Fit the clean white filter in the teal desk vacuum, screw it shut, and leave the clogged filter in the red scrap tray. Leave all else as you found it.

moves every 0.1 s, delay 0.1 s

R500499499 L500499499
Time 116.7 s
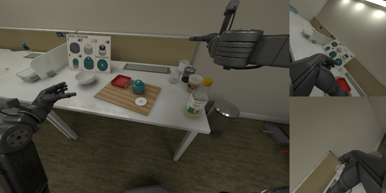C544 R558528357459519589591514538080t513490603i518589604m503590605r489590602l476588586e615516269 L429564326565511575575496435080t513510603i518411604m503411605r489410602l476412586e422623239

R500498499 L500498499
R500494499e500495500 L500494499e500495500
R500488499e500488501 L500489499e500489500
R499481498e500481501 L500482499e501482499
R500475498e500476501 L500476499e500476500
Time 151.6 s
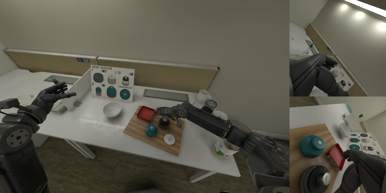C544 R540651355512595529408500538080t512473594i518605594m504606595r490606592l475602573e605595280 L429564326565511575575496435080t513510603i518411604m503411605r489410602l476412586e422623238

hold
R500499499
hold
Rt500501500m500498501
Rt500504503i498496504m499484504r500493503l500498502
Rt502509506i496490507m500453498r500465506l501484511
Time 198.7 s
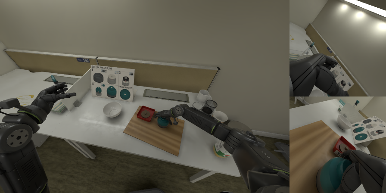C544 R538666356502600499405502532080t513478597i518603595m503601599r489601595l477597579e592598289 L429564326565511575576496435080t513510603i518411604m503411605r489410602l476412586e422623238

R496496499500437503500t500506503i500496503m500493504r500495504l500494504
R496495499500452502500t500512506i500491506m500488506r500489507l500490507
R498496499500470501500t500504502i500487508m500487505r500489506l500490507
R499498498500484500500t500496498i500487507m500488503r500487503l500495504
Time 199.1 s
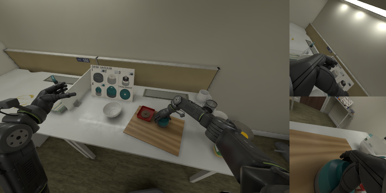C544 R537665356500600500404500473080t513485601i518595601m503590604r490592601l477588585e577594299 L429564326565511575576496435080t513510603i518411604m503411605r489410602l476412586e422623238

Rt500494496i500489504m500497501r500495501l500498501
R500501498499500500500i500495502m500496500r500495500l500498501
R500502499500516500500i500496500m500499500l500498501
R500502499500539500500t500508503i500496501m500497500r500495500l500497501
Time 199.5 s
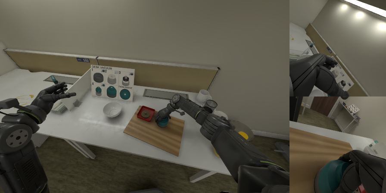C544 R537665356500600500405500468080t513479597i518586605m503585605r490585602l477583588e575594300 L429564326565511575575496435080t513510603i518411604m503411605r489410602l476412586e423623238

R501502499500558499500t500522507i499488502m500494500e556508467
R502500499500568500500t502535508i499482503m500489501r500494501
R502501498500570500500t502532507i499478503m500485501r500491501
R500502497500569501500t501529506i498475503m500482500e528513467
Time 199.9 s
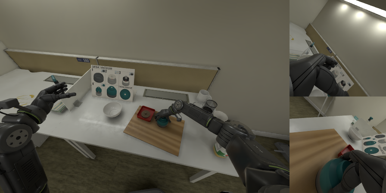C544 R537666357502600500407502538080t513486599i519588604m503590605r489588601l477581589e593596290 L429564326566511575575496434080t513510603i518411604m503411605r489410602l476412586e423623239

R500502496501568501500r501489502e510528464
R500502497501570501500t500528507
R502502499501573500500
R502502500502576500500
